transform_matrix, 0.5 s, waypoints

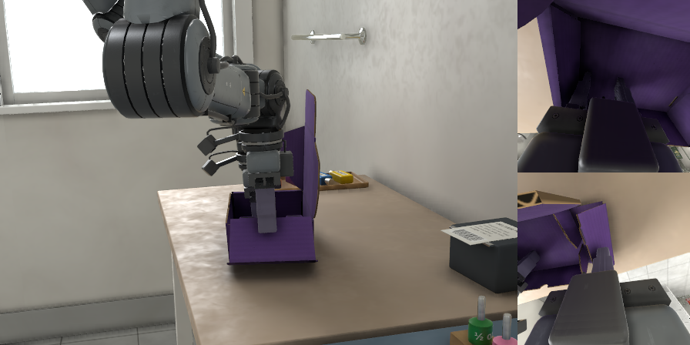R 248 -134 889, 2 -4 -100, -65 -76 2, 0. L 384 39 815, 5 -4 -100, -65 -76 0, 46. Base. Camera -390 -854 1182, 64 74 -21, 75 -66 -3
right matrix: 0.758 -0.652 0.016 0.248 -0.651 -0.758 -0.035 -0.134 0.035 0.016 -0.999 0.889; gripper: 0.000
left matrix: 0.756 -0.653 0.045 0.384 -0.652 -0.757 -0.039 0.039 0.059 0.000 -0.998 0.815; gripper: 0.046
base: 0.000 0.000 0.000

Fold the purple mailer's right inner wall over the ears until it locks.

right matrix: 0.755 -0.652 0.065 0.268 -0.651 -0.758 -0.037 -0.110 0.074 -0.014 -0.997 0.897; gripper: 0.040
left matrix: 0.755 -0.653 0.056 0.383 -0.651 -0.757 -0.051 0.037 0.076 0.002 -0.997 0.803
